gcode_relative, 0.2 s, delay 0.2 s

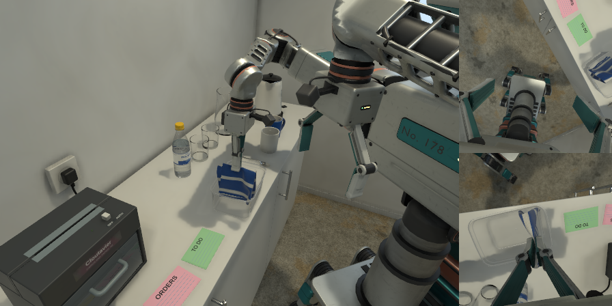R 477 -314 177, 5 7 -100, 65 76 8, 3. L 419 -14 349, 0 0 -100, 0 -100 0, 144. Camera 745 336 656, -30 -80 -53, -94 33 3

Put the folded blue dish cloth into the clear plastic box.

T1 G91 G1 X-12.3 Y-14.2 Z-20.3 A1.9 B-1.7 C0.0 S0.0
